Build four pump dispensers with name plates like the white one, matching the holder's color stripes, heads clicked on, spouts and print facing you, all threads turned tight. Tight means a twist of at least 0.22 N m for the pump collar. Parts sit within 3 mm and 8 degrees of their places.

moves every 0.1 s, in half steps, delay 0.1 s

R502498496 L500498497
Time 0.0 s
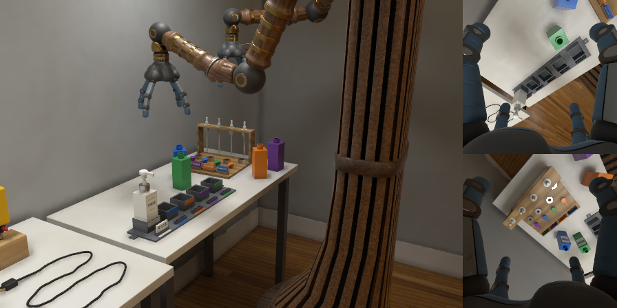C518 R503575773500600500453500412195t500390679i609500679m500609679r391500679e604496798 L435588676500600500547500588196t500610679i610500679m500390679r390500679e517551619

hold
L502498496
Le492498494
L505496496501500502500
R500498497 L505494496e488500486
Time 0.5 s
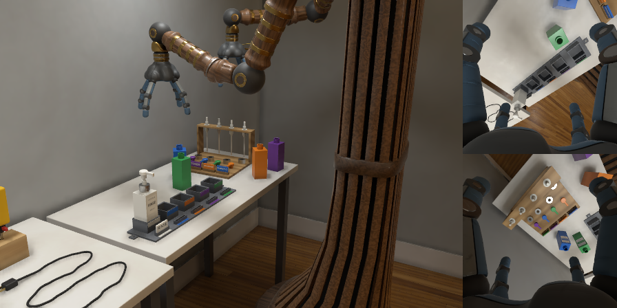C518 R503575773500600500453500412195t500390679i609500679m500609679r391500679e604496798 L436588676500600500547500588196t500610679i610500679m500390679r390500679e516552618

L507496496e485500482
L510500494e486500480
L512500495e489500481
L513500494e489500483
L513502494e490500485
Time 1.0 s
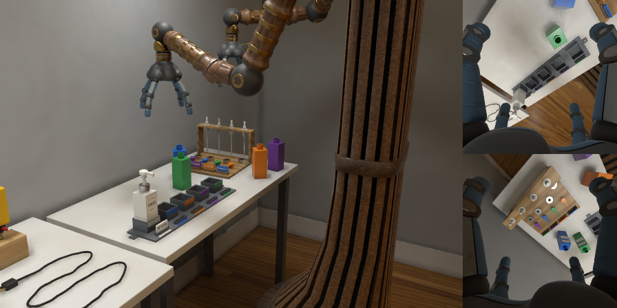C518 R502575773500600500453500412195t500390679i609500679m500609679r391500679e603496798 L438588675499600500547500588196t500610679i610500679m500390679r390500679e514552612

L512504495e490498488
L509502495499500498500e492498494
Le492498499
hold
hold
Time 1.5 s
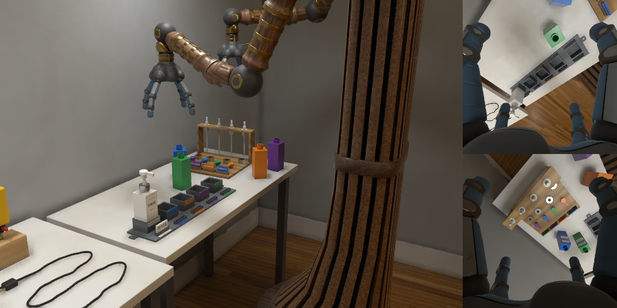C518 R502575773500600500453500412195t500390679i609500679m500609679r391500679e604496798 L440589675500600499547501588196t500610679i610500679m500390679r390500679e514553609

hold
hold
B501502500
B504509499
L502500496 B508520497
B513531495
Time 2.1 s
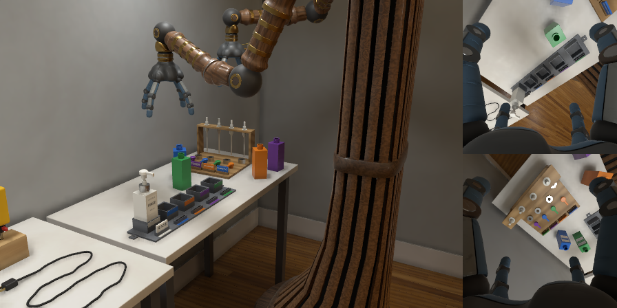C518 R501575771500600499452499412195t500390679i609500679m500609679r391500679e600496795 L438588673500600499548501588196t500610679i610500679m500390679r390500679e510553607

B517541494
B520549494
B522554493
B523557492
B524557492
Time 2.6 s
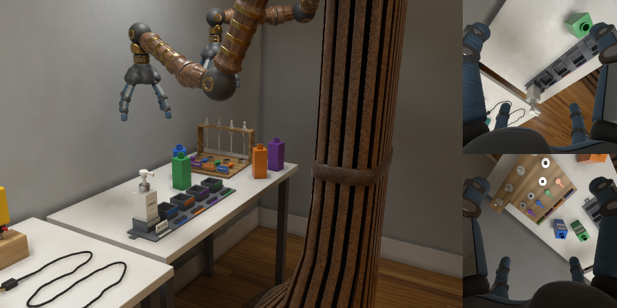C518 R480575754500600500450500413195t500390679i609500679m500609679r391500679e581496776 L414589658500600499550500587196t500610679i610500679m500390679r390500679e487553590

B523555493
B521550493
B518544494
B514535496
B510525497
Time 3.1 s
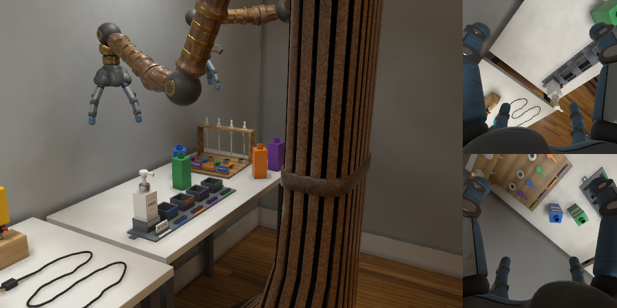C518 R460575739501600500448500415195t500390679i609500679m500609679r391500679e563496759 L393589644500600499552500585196t500610679i610500679m500390679r390500679e464553575

B506514498
hold
hold
hold
hold
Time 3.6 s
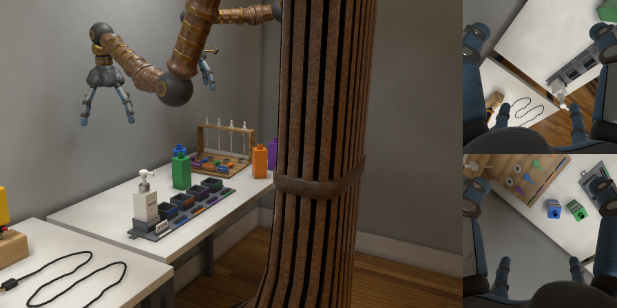C518 R459575738500600500448500415195t500390679i609500679m500609679r391500679e561496757 L391588643500600499552501585196t500610679i610500679m500390679r390500679e461553573

hold
hold
L497500494
hold
hold
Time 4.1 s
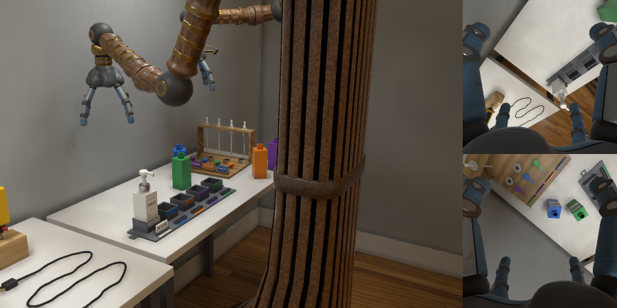C518 R458575737500600500448500415195t500390679i609500679m500609679r391500679e561496757 L390589643500600499552501585196t500610679i610500679m500390679r390500679e460553573

hold
R502496496t500505500i495500500m500495500r505500500 L494504479500508500500t500495500i495500500m500505500r505500500
R499494496t500510500i490500500m500490500r510500500 L480514456500518500500t500489500i489500500m500511500r511500500
Rt500511500i489500500m500489500r511500500 L469522433500534500500t500489500i488500500m500512500r512500500
Rt500509500i489500500m500489500r511500500 L463528417501548499500t500491500i489500500m500511500r511500500
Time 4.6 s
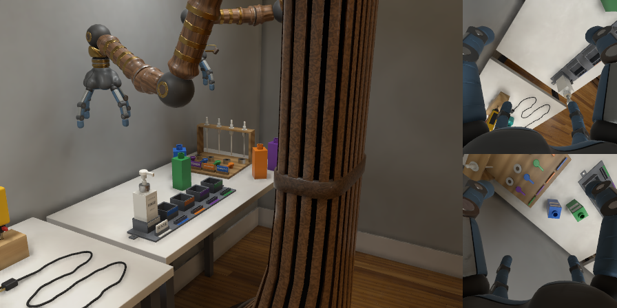C518 R458575737500600500448500415180t500400679i600500679m500600679r400500679e561496757 L387592635500600499564501576179t500599679i599500679m500401679r401500679e461554570

R502498496t500506500i489500500m500489500r511500500 L463530411501560499500t500494500i489500500m500511500r511500500
Rt500505500i489500500m500489500r511500500 L464528413501570501500t500495500i489500500m500511500r511500500
Rt500506500i489500500m500489500r511500500 L464526416500574503500t500494500i489500500m500511500r511500500
Rt500507500i489500500m500489500r511500500 L464528416499574501500t500493500i489500500m500511500r511500500
Rt500508500i489500500m500489500r511500500 L463530417500564500500t500492500i489500500m500511500r511500500
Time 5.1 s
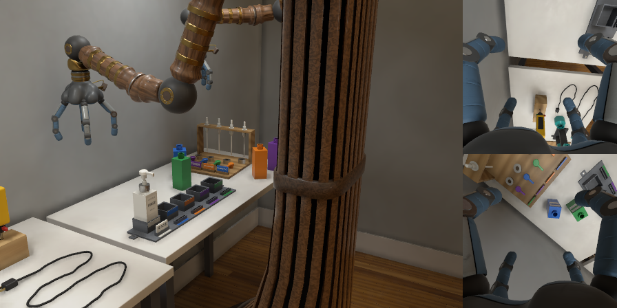C518 R459575737500600500448500415152t500411679i583500679m500583679r417500679e561496757 L376600611500600500598500520152t500589679i582500679m500418679r418500679e464556560

Rt500508500i489500500m500489500r511500500 L465528420500550500500t500492500i489500500m500511500r511500500
Rt500509500i489500500m500489500r511500500 L472522433499536501500t500491500i488500500m500512500r512500500
Rt500509500i489500500m500489500r511500500 L482516451499522501500t500491500i488500500m500512500r512500500
Rt500509500i488500500m500488500r512500500 L491508473500510500500t500491500i488500500m500512500r512500500
Rt500509500i488500500m500488500r512500500 L499502490500504500500t500491500i488500500m500512500r512500500
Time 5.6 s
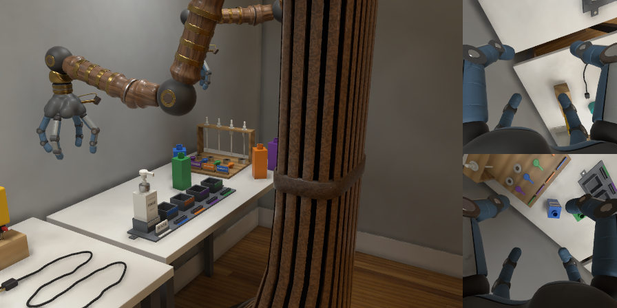C518 R458575737500600500448500415121t500425679i565500679m500565679r435500679e561496757 L369606596500600501599500489120t500575679i564500679m500436679r435500679e464556556

Rt500510500i488500500m500488500r512500500 Lt500489500i488500500m500512500r512500500
Rt500511500i487500500m500487500r513500500 Lt500488500i488500500m500513500r512500500
Rt500512500i487500500m500487500r513500500 Lt500488500i487500500m500513500r513500500
Rt500512500i487500500m500487500r513500500 Lt500487500i487500500m500513500r513500500
R502496496t500513500i487500500m500487500r513500500 Lt500487500i487500500m500513500r513500500
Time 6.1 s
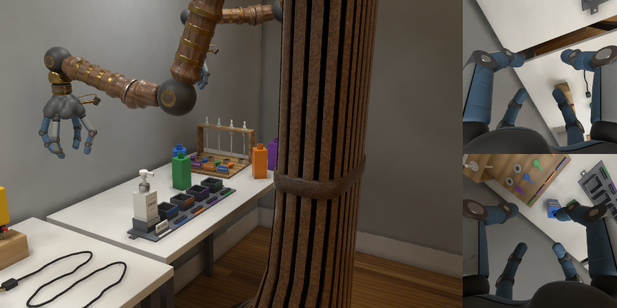C518 R458575737500600500448500415084t500443679i546500679m500546679r454500679e561496757 L369606596500600500599500489082t500556679i546500679m500455679r454500679e464556556

R502496493t500513499i487500499m500487499r513500499 L500498494t500487500i493500500m500506500r507500500
Rt500513499i486500499m500486499r514500499 Lt500487500i494500500m500506500r506500500
Rt500513500i487500500m500487500r513500500 L502498496t500487500i496500500r504500500
Rt500511500i489500500m500489500r511500500 Lt500493497i487500495m500514495r513500495
Rt500512500i494500500m500494500r506500500 Lt500499499i498500499m500502499r502500499
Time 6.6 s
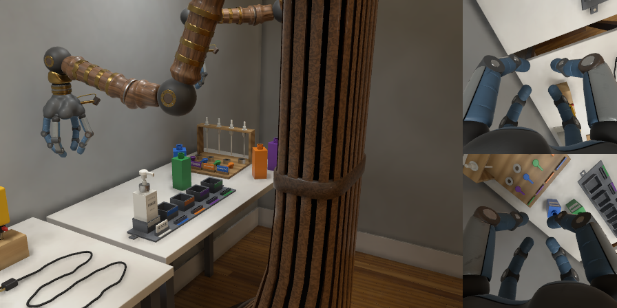C518 R458575737500600500448500415044t500464679i527500679m500527679r473500679e561496757 L369606596500600500599500489050t500536679i533500678m500467678r467500678e464556556

Rt500512500i496500500m500496500r504500500 Lt500499500
Rt500502499i495500498m500495498r505500498 Lm500495502
Rt500512493i478500488m500478488r522500488 Li502500501r498500501
R497498491t500504500i499500500m500499500r501500500
R485498473t500507498i492500496m500492496r508500496
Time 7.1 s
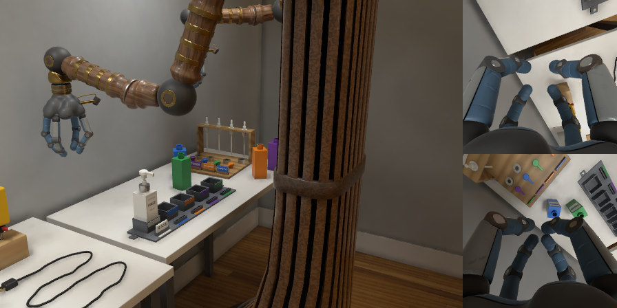C518 R458575736500600500448500415014t500479675i512500674m500513674r488500674e560496757 L369606596500600500599500489050t500535678i534500679m500466679r466500678e464556556

R472498450t500515491i480500486m500479486r520500486
R457498425t500498502i508500503m500508503r492500503
R447496409t500498502i502501501m500501501r498501501
R446498405t500494504i508502505m500508504r492502505e417512482
R453498415t500497503i508501504m500508504r492501504e423508482
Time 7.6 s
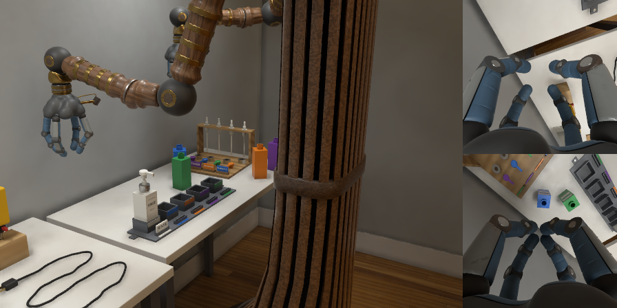C518 R446575717500600500448500415015t500480676i515500675m500515675r485500675e543500753 L369606596500600500599500489050t500535678i534500679m500465679r465500679e464556556

R465498437e440508483
R479498457
R492498480
R500498494
hold
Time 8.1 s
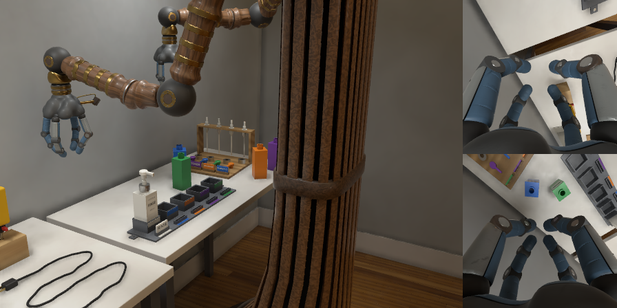C518 R440574707500600500448500415025t500477679i522500678m500522679r478500678e535501750 L369606596500600500599500489050t500535678i534500679m500465679r465500679e464556556

hold
hold
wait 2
R499498496
R495496491500500503500
R489492486498500504500e492510491
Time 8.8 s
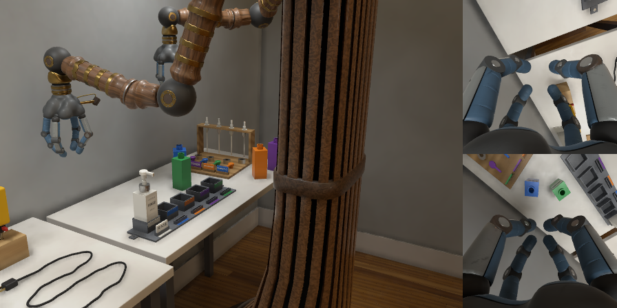C518 R439574706500600500448500415025t500477679i522500678m500522679r478500678e534502750 L369606596500600500599500489050t500535678i534500679m500465679r465500679e464556556

R485490481497500506500e490516487
R479488478497500506500e486518485
R475484474497500508500e484522483
R471484469497500508500e484526480
R468480467497500511500e484528477
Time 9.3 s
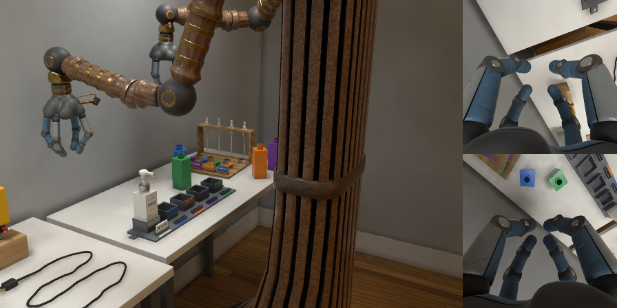C518 R433571701494600497448494415025t500477679i522500678m500522679r478500678e531507746 L369606596500600500599500489050t500535678i534500679m500465679r465500679e464556556

R468478464495502513500e484530474
R467476465495502513500e484532471
R464476462494502511500e481536466
R463474461493504513500e481538463
R466472461493504515500e485540461
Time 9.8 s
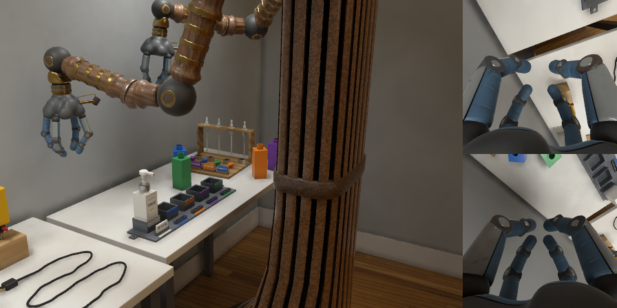C518 R423565691484598492448485416025t500477679i522500679m500522679r478500679e527517738 L369606596500600500599500489050t500535678i534500679m500465679r465500679e464556556

R467472462493506515500e487542457
R467472465491508514500e486544453
R470472468491508514500e486544450
R474474470493510513500e489544447
R477478472491512511500e492544445
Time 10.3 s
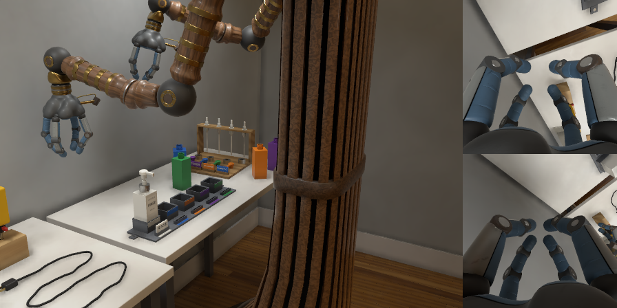C518 R412557681471595486445471422025t500477679i522500679m500522679r478500679e524529725 L369606595500600500599500489050t500535678i534500679m500465679r465500679e464556556

R481482477488512511500e495544442
R486486483490514510500e499544441
R490490487491516508500e502544438
R495494491491516508500e505542435
R497498500490516507500e507540435
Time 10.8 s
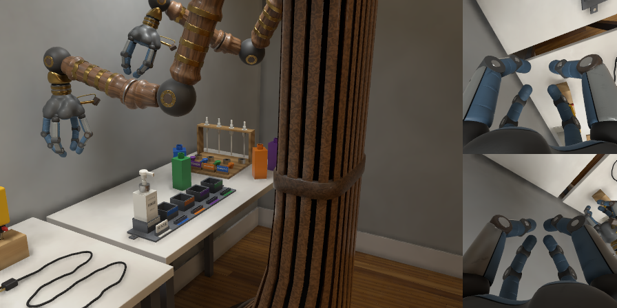C518 R407553676461590481438459433025t500477679i522500679m500522679r478500679e524541707 L369606595500600500599500489050t500535678i534500679m500465679r465500679e464556556

R497502511493514507500e506536434
R501506521497512506500e507534435
R508514529498512504500e512530437
R517524533499512501500e516528438
R526534536499514499500e520528440
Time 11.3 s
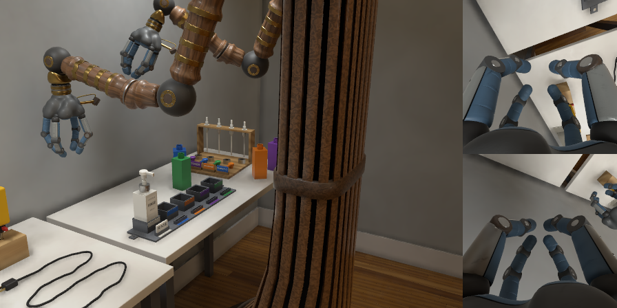C518 R407556681455587481432453444025t500477679i522500679m500522679r478500679e528551689 L369606595500600500599500489050t500535678i534500679m500465679r465500679e464556556

R536544538500514497500e524526441
R544552538502514493500e528522446
R553558538502514490500e531520449
R561562538502512490500e534518451
R570566539502512487500e535516456
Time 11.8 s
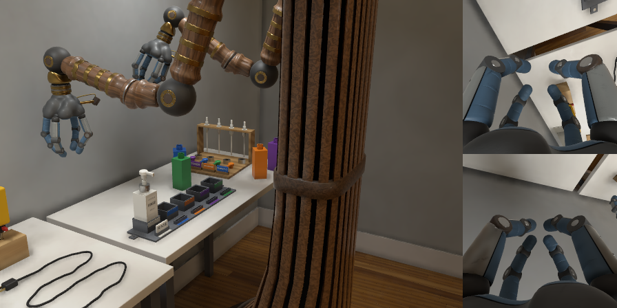C518 R418570692458590486423457453025t500477679i522500679m500522679r478500679e537557673 L369606595500600501599500489050t500535678i534500679m500465679r465500679e464556556

R575568539505512485500e535514459
R581570536505510485500e536512463
R585568535503510483500e538510467
R588564532505510482500
R590560531505508482500
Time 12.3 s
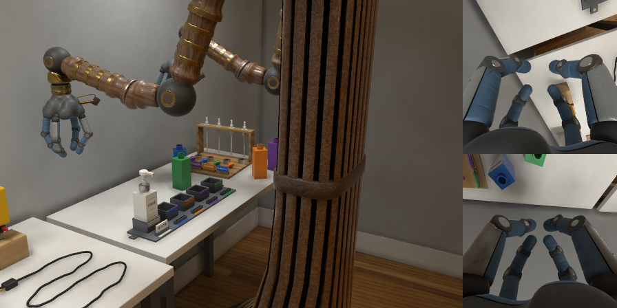C518 R441590703470595492413469461025t500477679i522500679m500522679r478500679e549561662 L369606595500600501599500489050t500535678i534500679m500465679r465500679e464556556

R591556529503508483500
R588552526503508483500
R587546525505506482500
R584540522503504483500e533500491
R577534521505504485500
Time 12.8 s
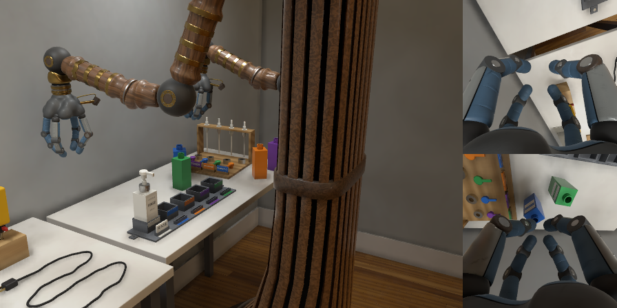C518 R465605710485599496407485466025t500477679i522500679m500522679r478500679e560562655 L369606595500600501599500489050t500535678i534500679m500465679r465500679e463556556

R579534522505504485500
R570526519502504487500
R556518516503504489500
R546516511502502490500e516500502
R535512508502502493500
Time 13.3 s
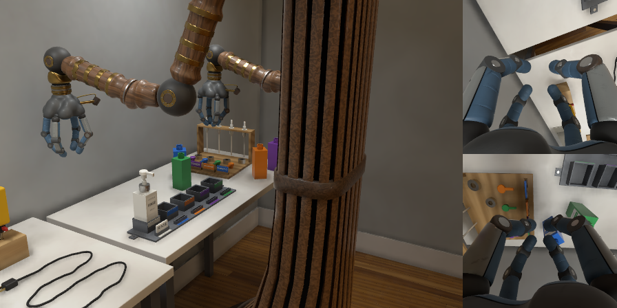C518 R484612715496600499405496469025t500478679i522500679m500522679r478500679e568562653 L369606595500600501599500489050t500535678i534500679m500465679r465500679e463556556

R524506505503502494500
R517502503502500496500
R508502500
hold
hold
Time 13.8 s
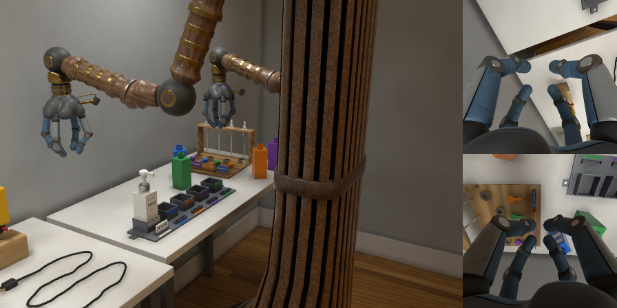C518 R489614717500600500405500469025t500478679i522500679m500522679r478500679e569562653 L369606595500600500599500489050t500535678i534500679m500465679r465500679e463556556

R501498499
hold
hold
R503498500
hold
R503500500
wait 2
R504520502
R506544503
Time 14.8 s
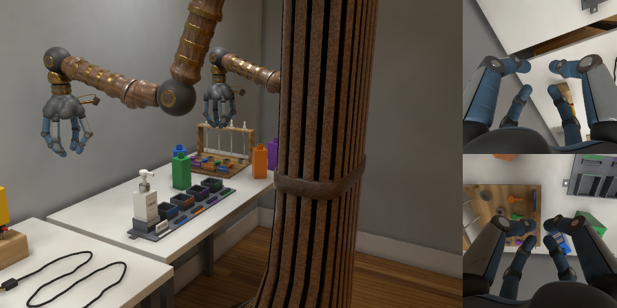C518 R489614717500600500405500469025t500478679i522500679m500522679r478500679e569561652 L369606595500600500599500489050t500535678i534500679m500465679r465500679e463556556

R508568506
R508588509
R510600510501502501500
R511600509
R511594509
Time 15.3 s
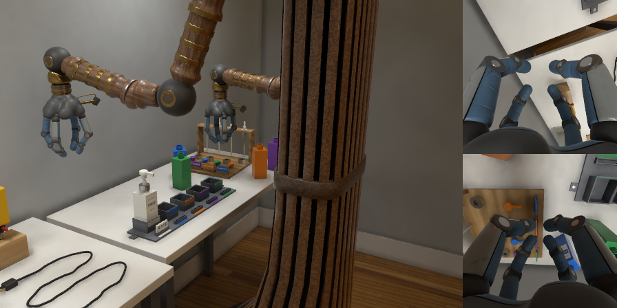C518 R491637719501600500405500470025t500478679i522500679m500522679r478500679e570561652 L369606595500600500599500489050t500535678i534500679m500465679r465500679e463556556

R508586509
R507566507
R507544504
R504522502
hold
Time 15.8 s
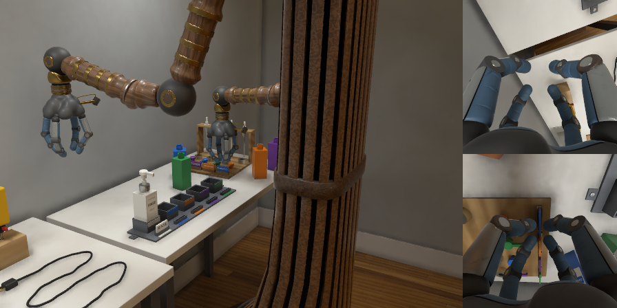C518 R492656721500600500405500470025t500478679i522500679m500522679r478500679e568562653 L369606596500600500599500489050t500535678i534500679m500465679r465500679e463556556

hold
R500506497
R500514497500502500500
R499522499
R500526500
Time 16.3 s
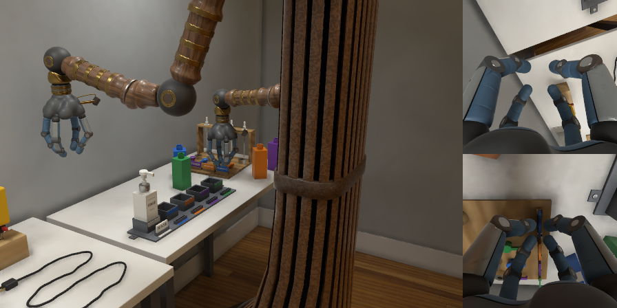C518 R492659721500600500404500471025t500478679i522500679m500522679r478500679e567562654 L369606595500600500599500489050t500535678i534500679m500465679r465500679e463556556

R501524499
R503518500
R503508500
hold
hold
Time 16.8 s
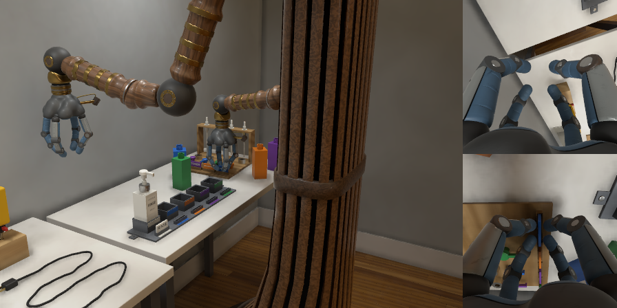C518 R492664721500600500404500471025t500478679i522500679m500522679r478500679e566562654 L369606595500600500599500489050t500535678i534500679m500465679r465500679e463556556

Rt500506499i496500500m500495500r504500500
hold
Rt500505500i495500500m500494500r505500500
Rt500504500i495500500m500494499r505500500
Rt500504500i495500500m500494500r505500500
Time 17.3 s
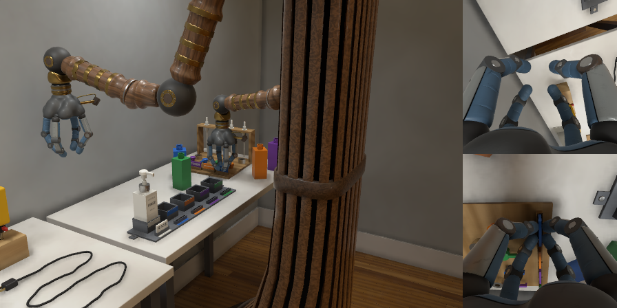C518 R492664721500600500404500471013t500484679i517500679m500517679r483500679e566562654 L369606595500600500599500489050t500535678i534500679m500465679r465500679e463556556

Rt500501500i495500500m500497500r505500500
R501500499t500501499i498500499m500498499r502500499
Rt500504497i494499496m499493495r506500496
Rt500507496i491499494m499490494r509500494
Ri492499495m499491495r508501495
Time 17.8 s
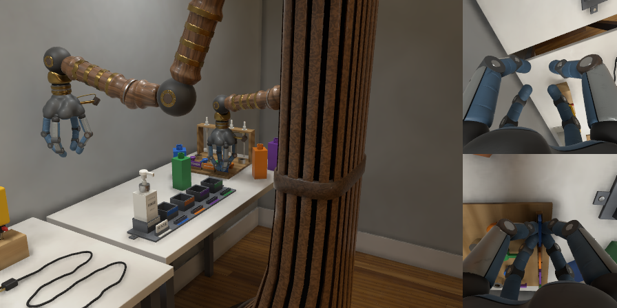C518 R492664721500600500404500471008t500486678i514501678m501514678r486499678e566562654 L369606595500600500599500489050t500535678i534500679m500465679r465500679e463556556

R501488499i493499496
R500472497r506502497
R498460480500494500500i493498496
R489452453500484500500
R482456423500476500500
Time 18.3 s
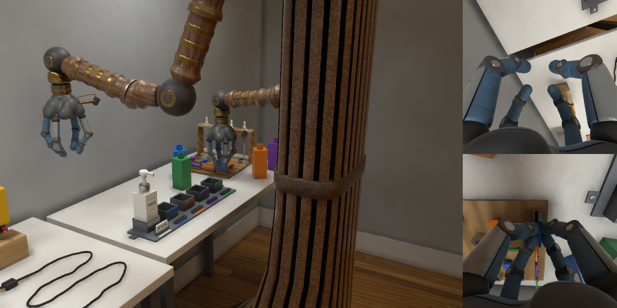C518 R490656716500600500406500465008t500486678i514501678m501513678r486499678e570561652 L369606596500600500599500489050t500535678i534500679m500465679r465500679e463556556

R476464396499468501500
R474474382499462501500
R472482378499458499500
R472488378499454499500i493497497m498492496r506503497
R472492378499450501500
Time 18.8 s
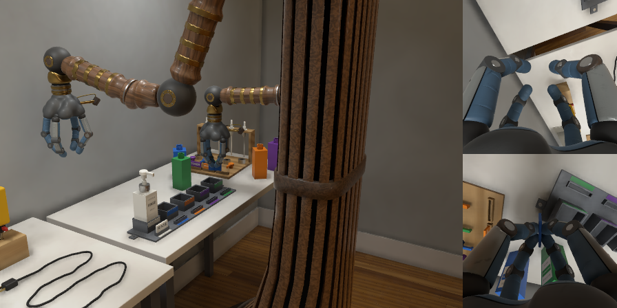C518 R483649684500600501425501434008t500486678i514501678m501513678r486499678e579560648 L369606595500600500599500489050t500535678i534500679m500465679r465500679e463556556

R474496376499446501500
R472498378497444500500
R472498378497444500500i493496496r506504497
R472500378499444501500
R472504378499448501500
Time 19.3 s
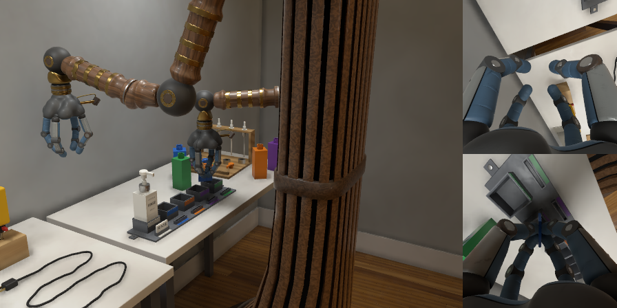C518 R475649650500600500470500405008t500486678i514501678m501514678r486499678e578561650 L369606595500600500599500489050t500535678i534500679m500465679r465500679e463556556

R471506379499452499500
R468512382499456499500
R464520386499460501500
R461528391497466503500
R458532397497472500500
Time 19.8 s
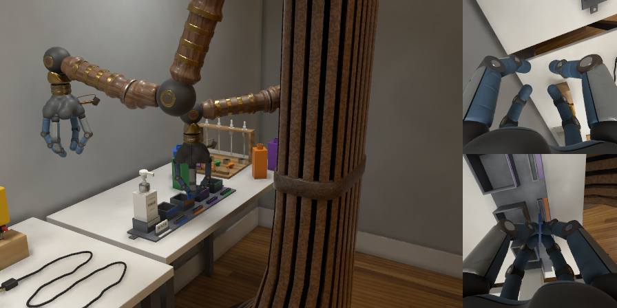C518 R465654617500600501510501401008t500486678i514501678m501514678r486499678e561562651 L369606595500600500599500489050t500535678i534500679m500465679r465500679e463556556

R461532415497478500500i493495496m497492496
R466526441497486503500
R480518467496492501500
hold
R500500500499500501500
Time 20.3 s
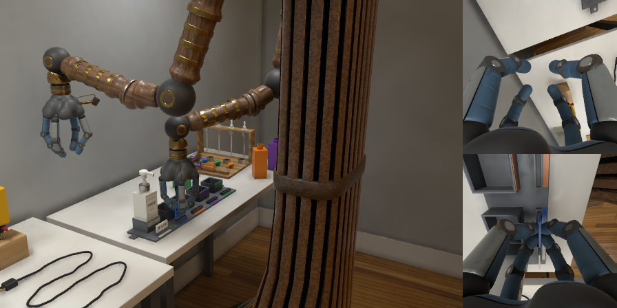C518 R457660602501600500523500403008t500486678i514500678m501513678r486499678e546561649 L369606595500600501599500489050t500535678i534500679m500465679r465500679e463556556

hold
hold
hold
hold
R503500503
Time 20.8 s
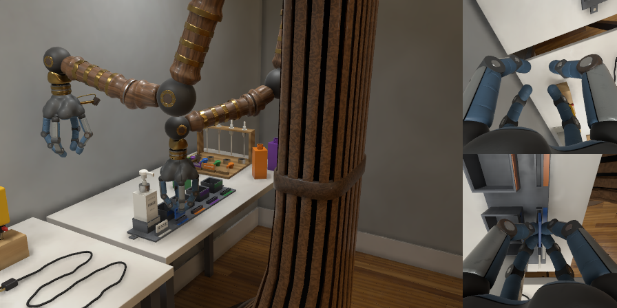C518 R457660602500600500523500403008t500486678i514500678m501513678r486499678e546561649 L369606595500600501599500489050t500535678i534500679m500465679r465500679e463556556

hold
hold
Rm496492496r506505497
hold
R503500500499500501500
R503502503493500504500
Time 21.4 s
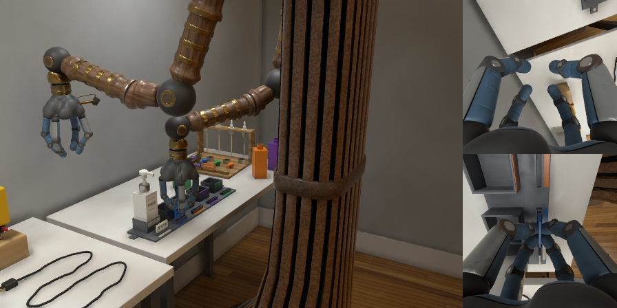C518 R457660603500600500523500403008t500486678i514500678m500513678r486499678e546561649 L369606595500600501599500489050t500535678i534500679m500465679r465500679e463556556

R503506506487502507500
R503508506489502505500
R503510503493500504500
R503506503
R504502504
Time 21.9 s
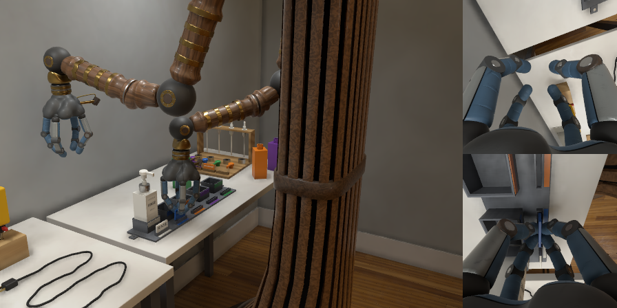C518 R457663603496600492523493403008t500486678i514500678m500513679r486499678e551561650 L369606595500600501599500489050t500535678i534500679m500465679r465500679e463556556

R503504500504500499500
R500508497510500496500
R499510496511500495500
R499510496510500493500
R500504497
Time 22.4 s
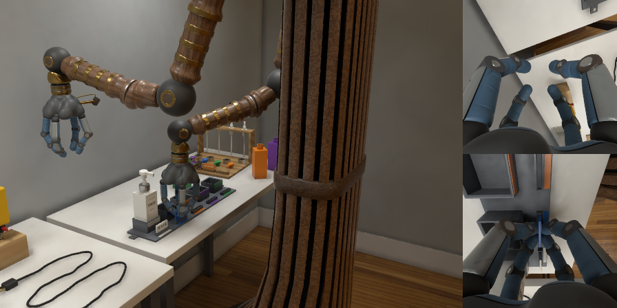C518 R457665603499600498523498403008t500486678i514500678m500514679r486500678e544560649 L369606595500600501599500489050t500535678i534500679m500465679r465500679e463556556

hold
hold
R503500500500500500500t500504498i495496497m496494496r504504497
Rt500501499i498499499m499498499r502501499
Rt500499500i501500500m500501500r499500500
